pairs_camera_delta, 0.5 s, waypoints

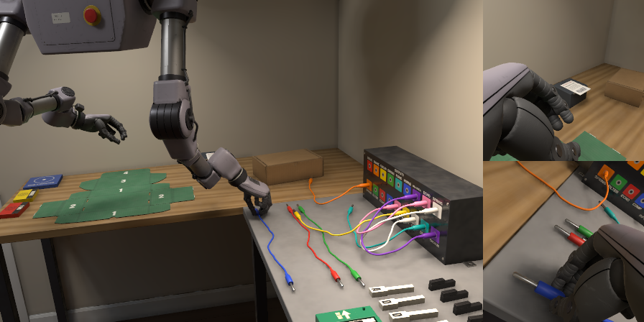R 54 165 1438, 6 92 38, 99 -11 12, 6, tips 14 35 124, 21 56 126, 5 55 124, -12 41 57, -27 39 52. L -427 -81 1529, 71 69 15, -31 49 -82, 22, tips 15 -28 124, 22 -65 125, 5 -66 125, -11 -40 66, -27 -38 59. Base. Camera 596, -6 -95 -29

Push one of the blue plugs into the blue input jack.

R: position x=+10 y=-60 z=-23 rotation rx=+0.3 ry=+5.0 rz=+1.5 grip=-6 thumb thumb_x=+6 thumb_y=+36 thumb_z=-18 index index_x=-2 index_y=-20 index_z=-9 middle middle_x=+0 middle_y=-15 middle_z=-9 ring ring_x=+0 ring_y=+1 ring_z=-1 little little_x=+0 little_y=+0 little_z=+0 | L: position x=+0 y=+0 z=+0 grip=+1 thumb thumb_x=+0 thumb_y=+0 thumb_z=+1 index index_x=+0 index_y=+0 index_z=+0 middle middle_x=+0 middle_y=-1 middle_z=-1 ring ring_x=+0 ring_y=+0 ring_z=+0 little little_x=+0 little_y=+0 little_z=+0 | base forward=+0 left=+0 turn_left=+0.0
